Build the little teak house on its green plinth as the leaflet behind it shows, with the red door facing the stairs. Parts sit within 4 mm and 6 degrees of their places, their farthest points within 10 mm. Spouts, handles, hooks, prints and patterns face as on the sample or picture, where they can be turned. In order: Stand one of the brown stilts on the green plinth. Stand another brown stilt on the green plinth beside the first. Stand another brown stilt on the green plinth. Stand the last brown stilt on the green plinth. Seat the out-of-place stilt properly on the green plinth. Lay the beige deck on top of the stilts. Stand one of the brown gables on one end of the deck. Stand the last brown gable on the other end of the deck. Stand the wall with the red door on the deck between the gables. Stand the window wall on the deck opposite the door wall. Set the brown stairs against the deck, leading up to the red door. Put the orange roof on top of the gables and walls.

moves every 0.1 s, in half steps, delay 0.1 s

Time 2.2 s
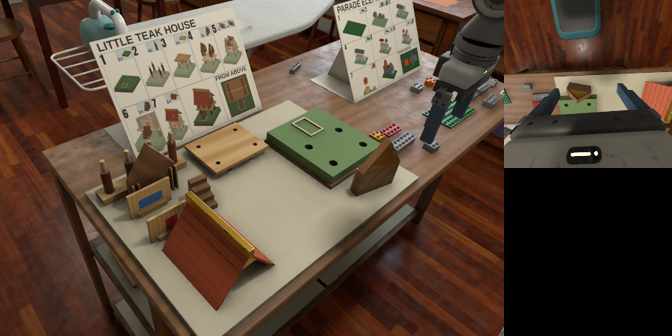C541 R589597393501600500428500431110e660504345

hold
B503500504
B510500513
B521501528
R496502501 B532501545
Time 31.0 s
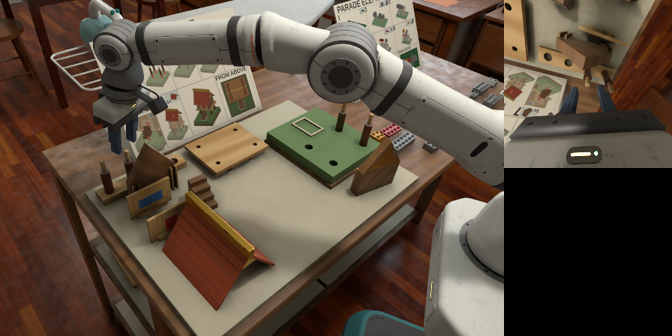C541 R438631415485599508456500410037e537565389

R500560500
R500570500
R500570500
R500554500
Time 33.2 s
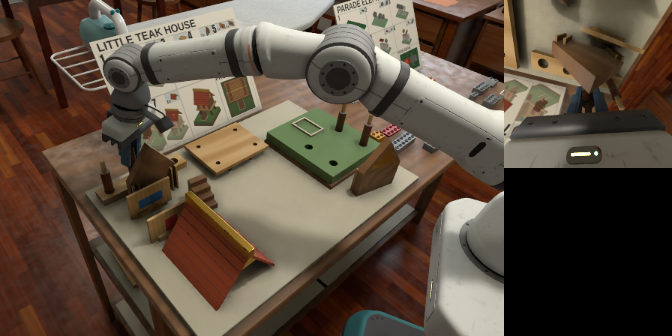C541 R439643416485599507456500410019e536566390

R579480562
R590490564
R599494557
R604494550
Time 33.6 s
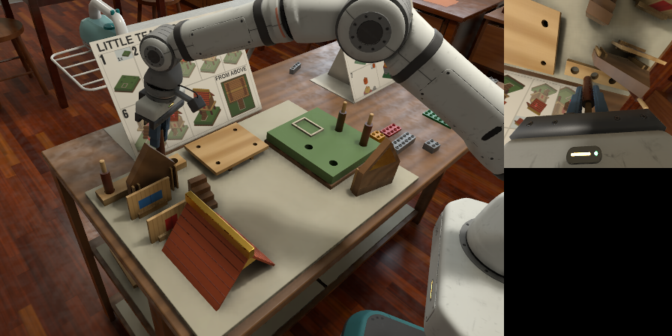C541 R456638429485599506456499410019e546551394

R608494538
R613494527
R615494514
R616494508
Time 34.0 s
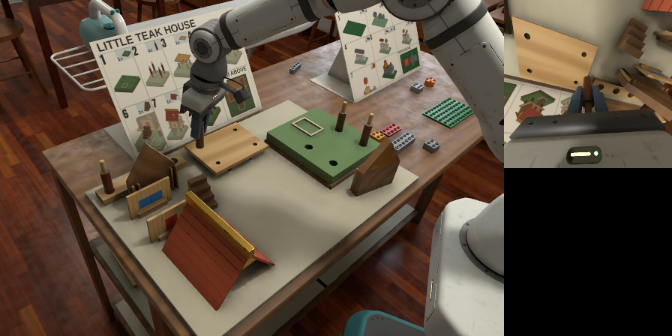C541 R478637436485599506457499410019e559536397

R615494500
R617494496
R616494490
R615494488
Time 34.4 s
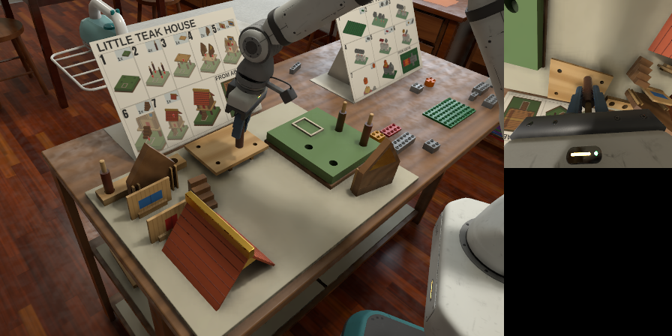C541 R498636436485599507457499410019e574524395

R615496486
R617496486
R615496486
R616494490
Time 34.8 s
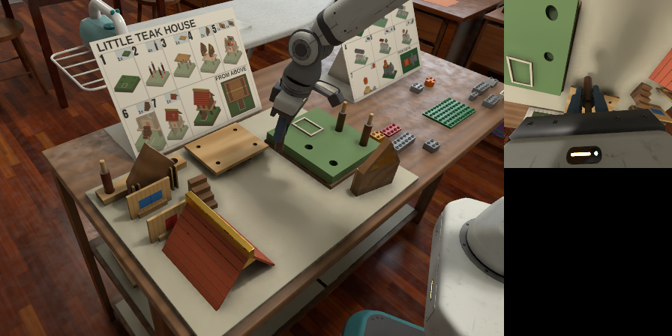C541 R525635432485599506457499410019e589515391

R614494494
R613498499
R595510499
R571524502
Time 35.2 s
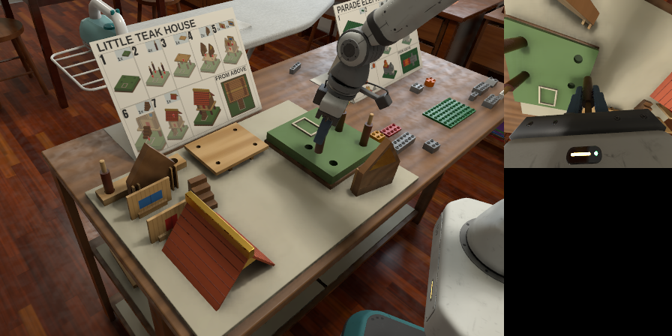C541 R548634431484599506457499410019e603509386

R541532502
R518532501
R504520499
hold
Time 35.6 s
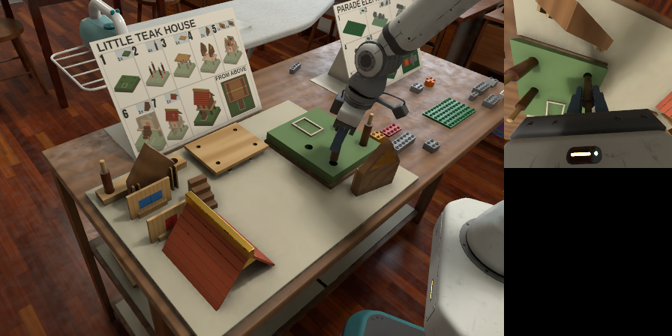C541 R555640431485599506457499410019e605509387

hold
hold
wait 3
R502502500
R502504500
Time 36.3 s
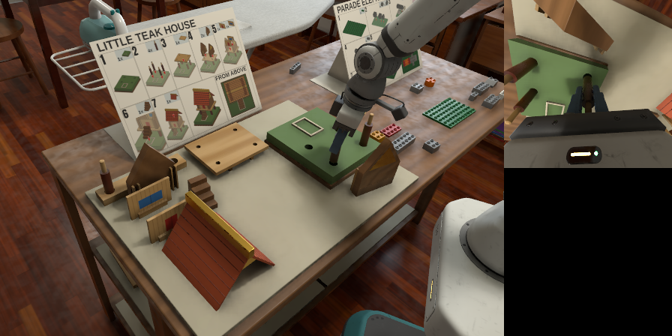C541 R555640431485599506457499410019e604509387

R502506500
R500506500
R500510500
R500512500
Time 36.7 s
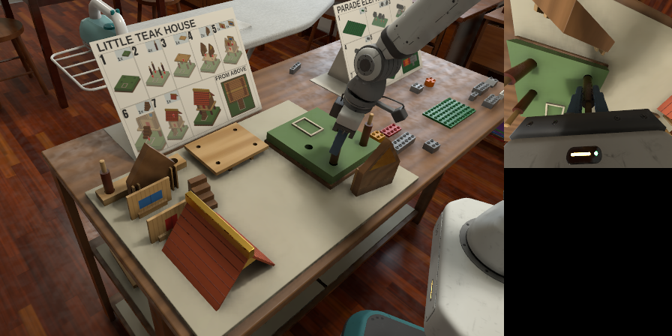C541 R555641431485599506456499410019e604509388

R500514500
R500516500
R500520500
R500522500
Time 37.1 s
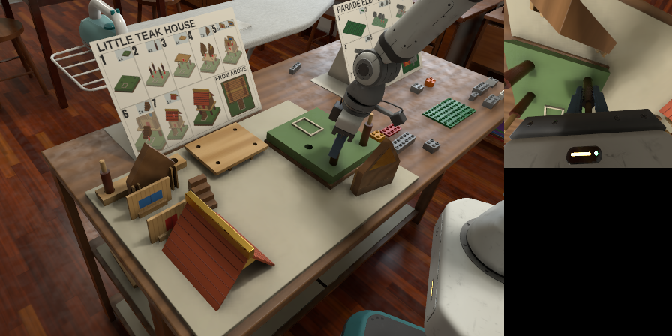C541 R555644431485599506457499410019e602510390

R500522500
R500522500
R500516500
R500512500
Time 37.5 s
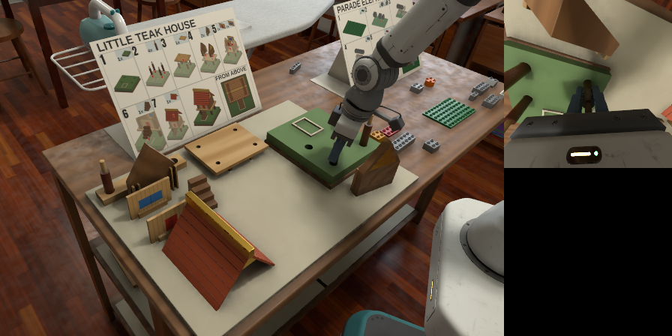C541 R555647431485599506457499410019e600511392

hold
hold
R500506500
R500500500500500498515
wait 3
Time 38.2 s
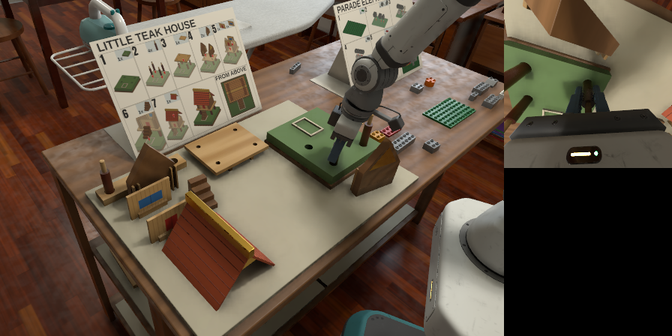C541 R555647431485599506456499410026e600511391

hold
R500498500
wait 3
R500486500
R500468500
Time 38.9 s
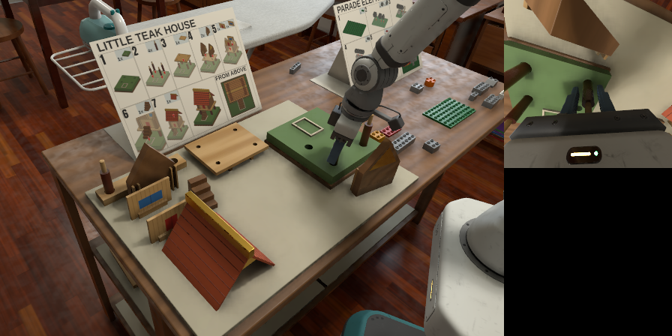C541 R555647431486599506456499410034e600511391

R500440500
R500420500
R498408498
R492410497
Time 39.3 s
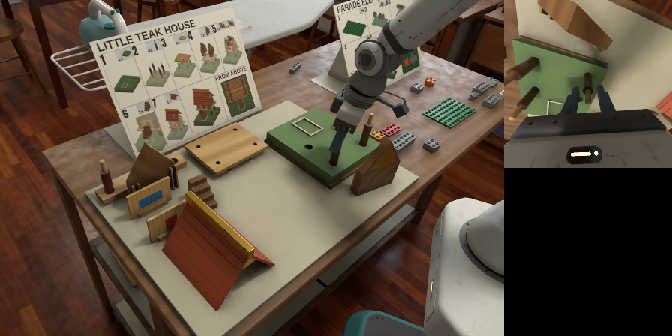C541 R555638431486599506456499410034e607508385

R471422494500500502500
R446436489500500502503
R417450483500500502500
R398462480501500504500
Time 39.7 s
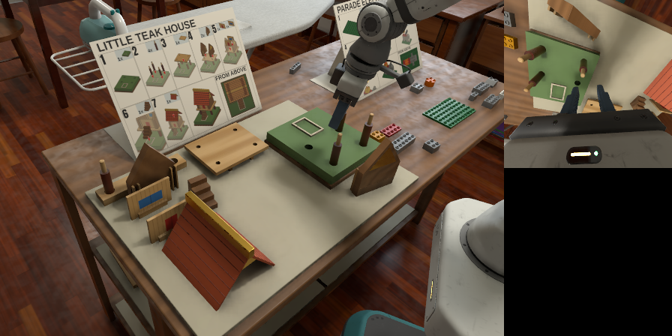C541 R552621430485599507456499410034e614506377

R390470479503500504500
R388474477503500504500
R386478477501500504500
R386482477501500506500
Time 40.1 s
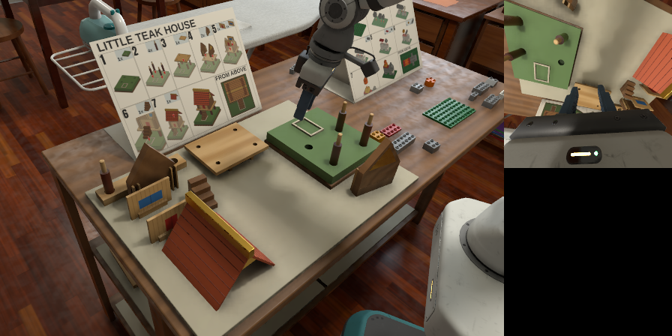C541 R532614427483598508456500410037e606507379

R386486477501500506500
R386490475503500506500
R384496478
R384498478501500506500
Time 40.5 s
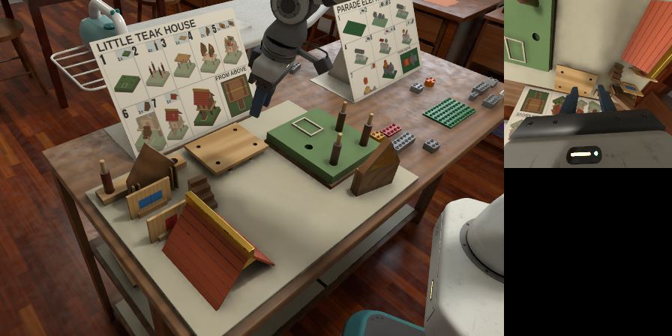C541 R506610421480598510456500410037e593511381

R386502477501500506500
R388506475503500506500
R386512477
R386516477503498506500
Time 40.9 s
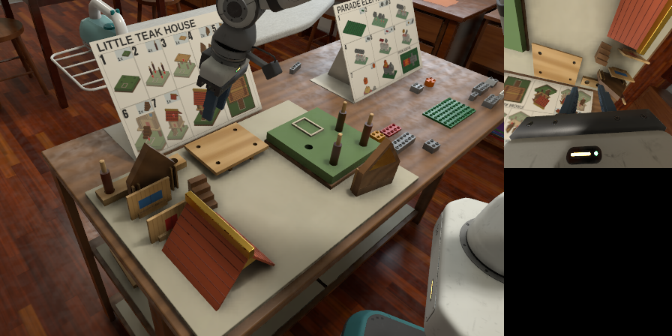C541 R482610417478597511456500410037e577519383

R386520479
R388522477501500506500
R388528477501500506500
R390532479503500506500
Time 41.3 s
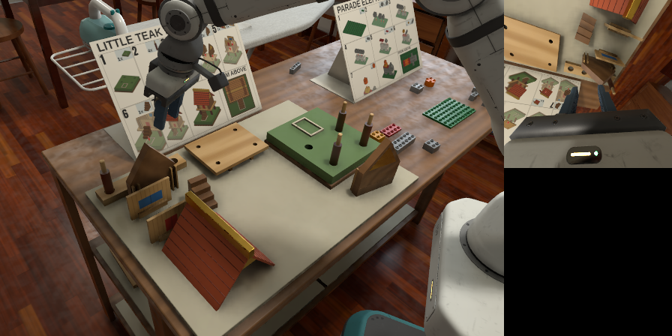C541 R459614412476596512456500410037e560531383

R392534479503500506500
R396538480
R411546482501500504500
R432550487501500504500
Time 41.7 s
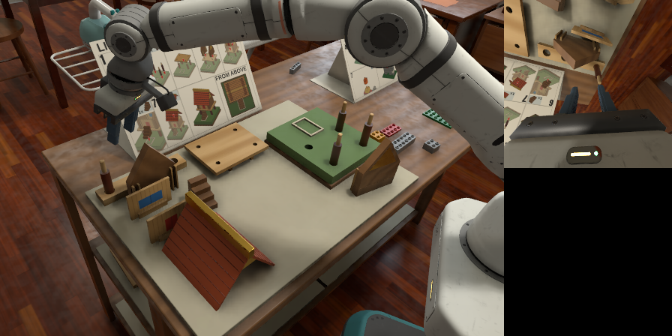C541 R437621408473595513456500410037e543550383

R458546492
R481534497501500504500
R496518499
R500506500
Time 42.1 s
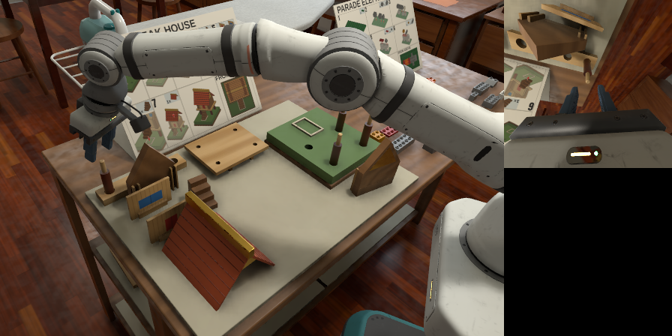C541 R427631406472595514456500410037e535565382

hold
hold
hold
hold
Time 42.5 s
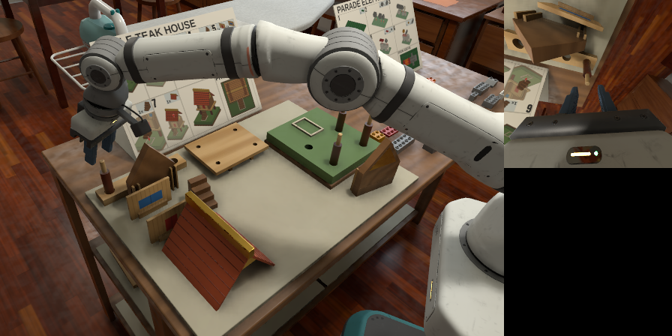C541 R427631406471595514456500410037e535565382

hold
R502510500
R502522500
R500544500
R498560500
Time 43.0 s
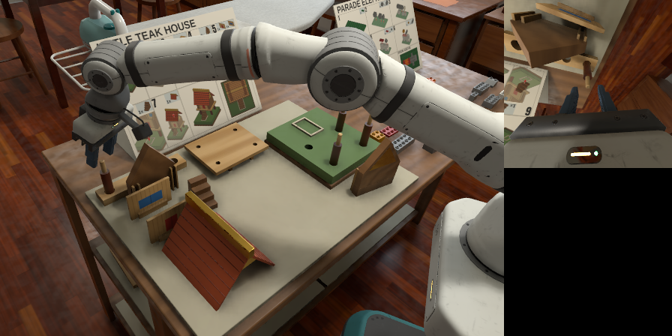C541 R428633406471595514456500410037e535565382

R500572500
R502570500
R502554500
R500538500
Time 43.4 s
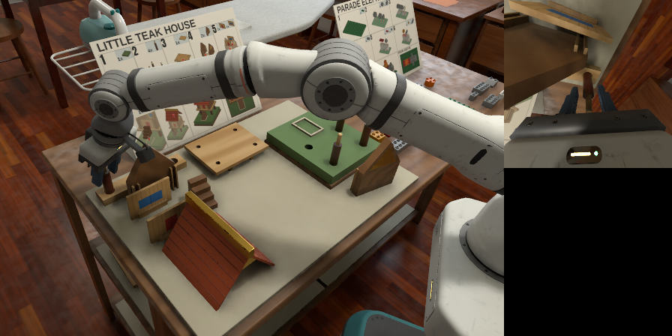C541 R427647406471595514456500410037e534569383

R500520500
hold
hold
R500498500500500500463
hold
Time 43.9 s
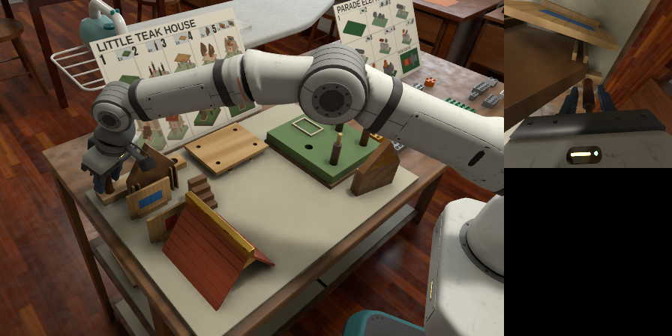C541 R427652406471595514456500410037e533571383

hold
hold
hold
hold
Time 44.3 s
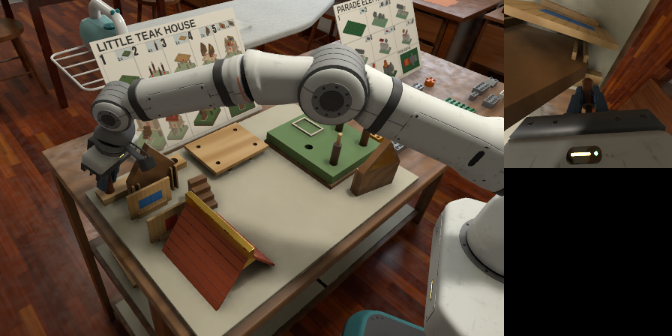C541 R427652406471595514456500410020e533571383

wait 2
R502484500
R502468502
R505444507
R512434516
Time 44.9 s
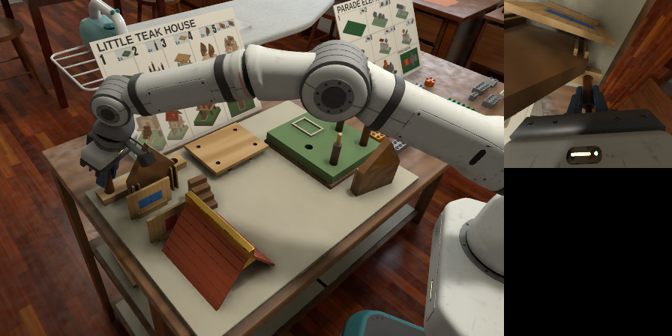C541 R428649406471595514456500410019e533570383

R534442540
R551462560
R567482578
R578492580
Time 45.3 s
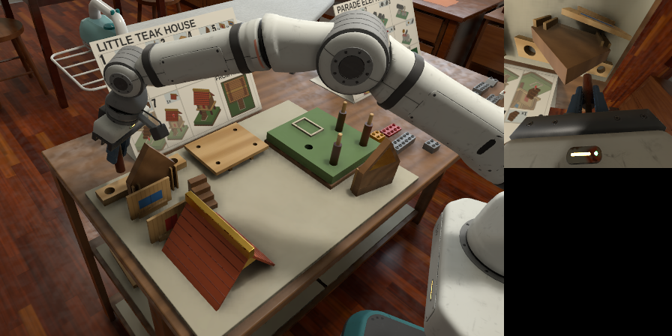C541 R433638413471595514456499410019e538560386

R589494576
R594494568
R601494559
R606496550
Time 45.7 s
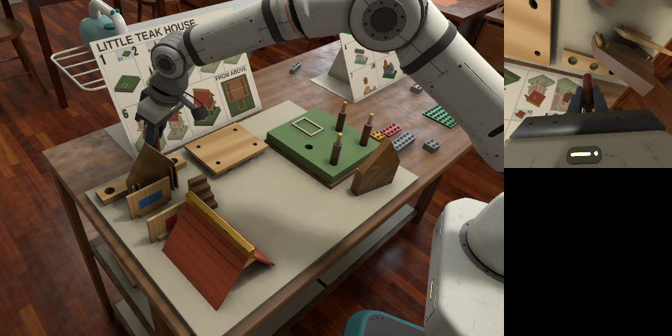C541 R453637430470595514456499410019e549546393

R612494539
R615494531
R616494522
R616494518
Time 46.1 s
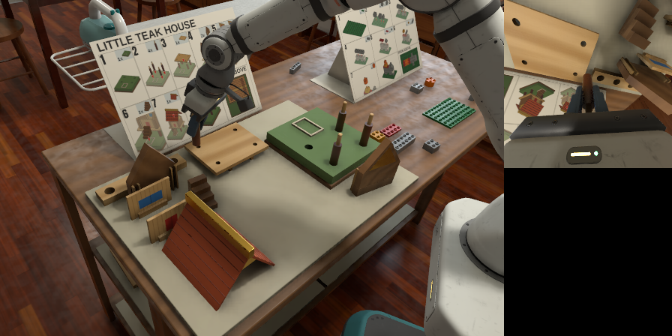C541 R472636437470594514456499410019e562533396

R617494516
R617496512
R618496510
R618496510
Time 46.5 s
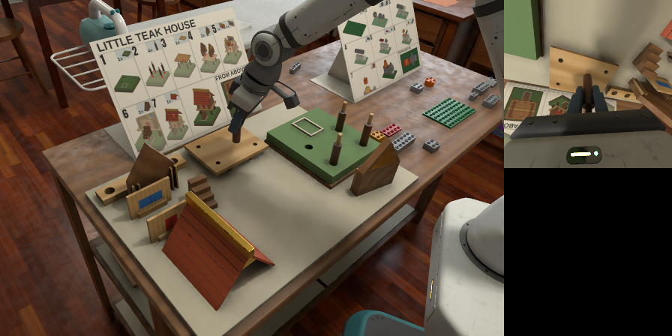C541 R499635440470594513456499410019e577522395

R619494512
R617496514
R616496518
R612498521502500498500
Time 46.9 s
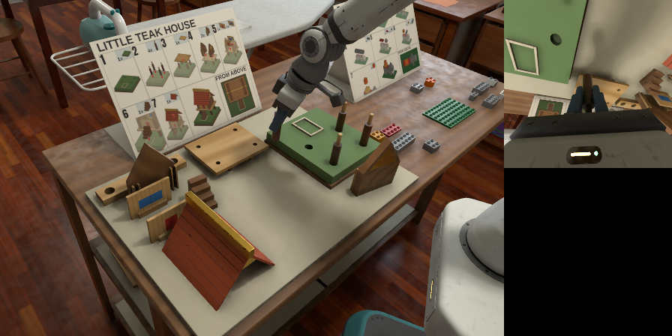C541 R523634442470595513456499410019e591515393

R596510521
R573524516
R542534510
R519532505
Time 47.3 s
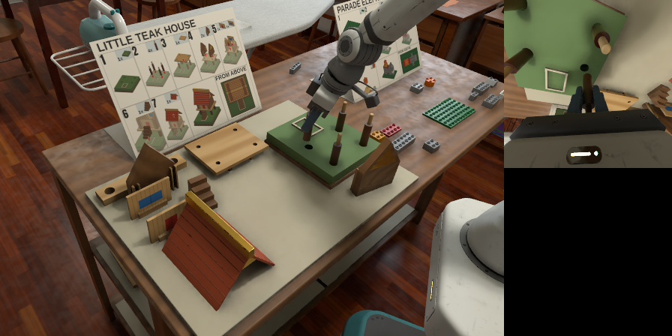C541 R540637446471595514456500410019e600512393

R504520501
hold
hold
hold
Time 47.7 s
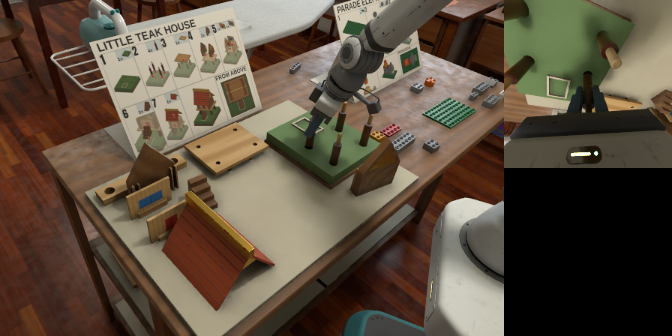C541 R542640446471595514456500410019e599513395

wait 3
R500502500
R500504498498500500500
R500506498
R500506500
R500508500
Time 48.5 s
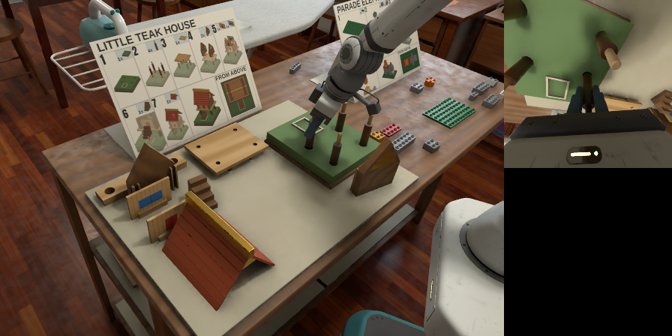C541 R541641446471595513456499410019e598513396

R500510500
R500514500
R500516500
R500520500
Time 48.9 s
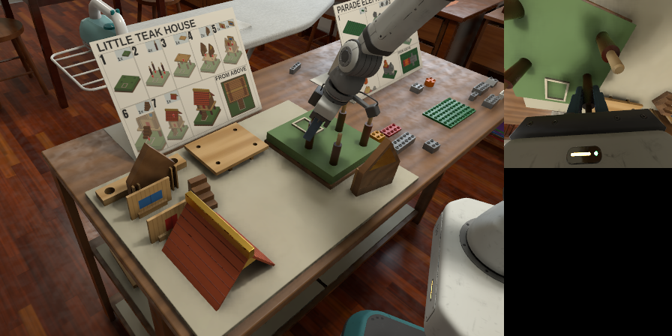C541 R541643446471595513456499410019e597514397

R500522500
R500524500
R500522500
hold
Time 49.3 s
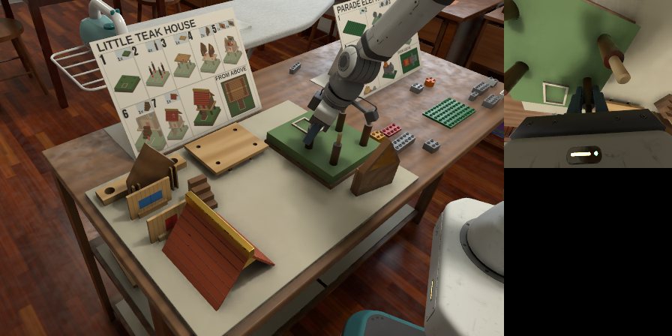C541 R541646446471595513456499410019e595515399

R500512500
hold
hold
R500506500
R500500500500500498515
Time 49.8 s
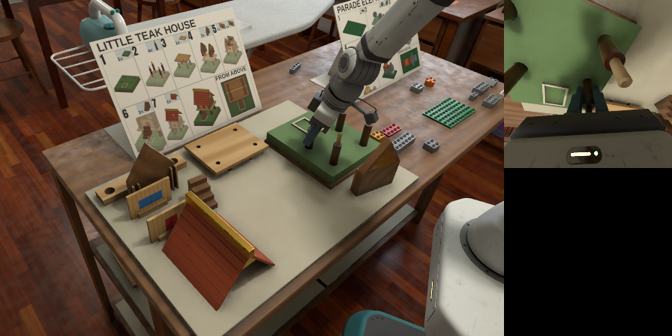C541 R541647446470595513456499410019e595515399

hold
hold
hold
hold
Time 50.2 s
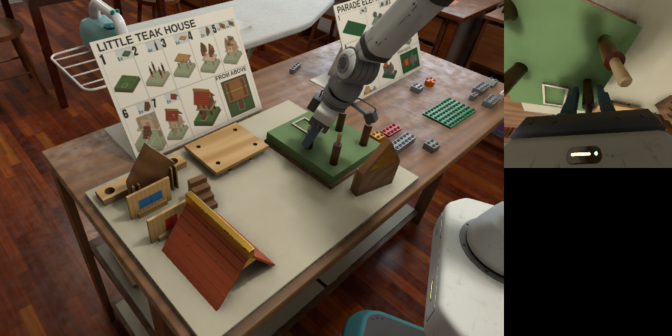C541 R541647446471595513456499410034e595515399

hold
R500484500
R500468500
R500440500
R502422500
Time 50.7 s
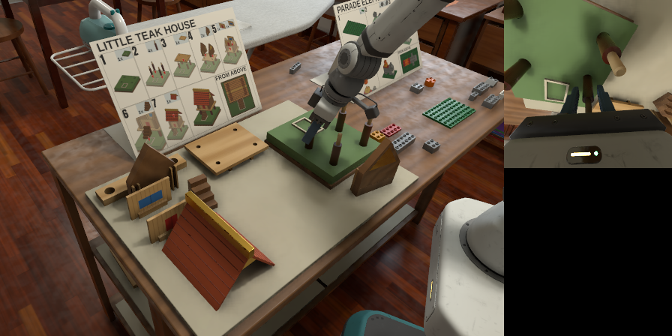C541 R541643446471595513456499410034e597514397

R502410502
R506412501500500498466
R525426503497500494500
R549444507494502489500
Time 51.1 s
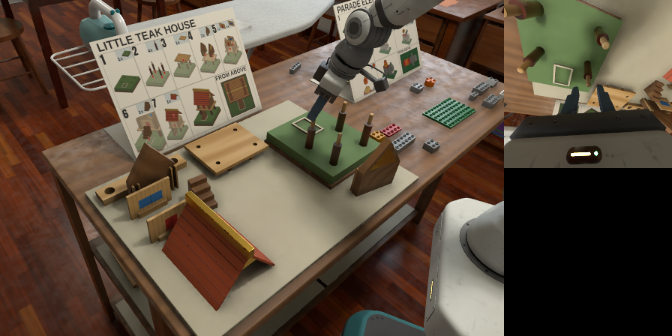C541 R542625446472595513456500410034e605509388

R582468511489504481500
R603486514487504476500
R615496514486504474500
R615502514486504474500
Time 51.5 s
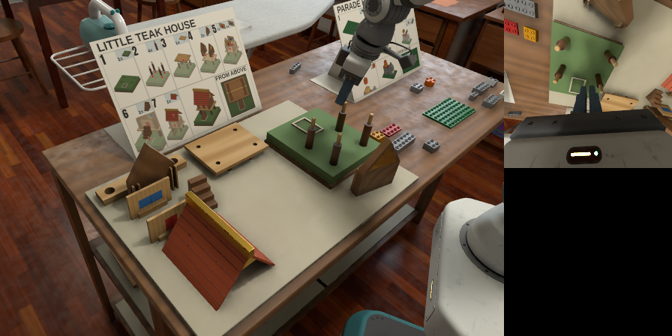C541 R556619448483598508454499411005e612507384

R597516513489504477500
R572528510492504483500
R541536506494502489500
R518534501
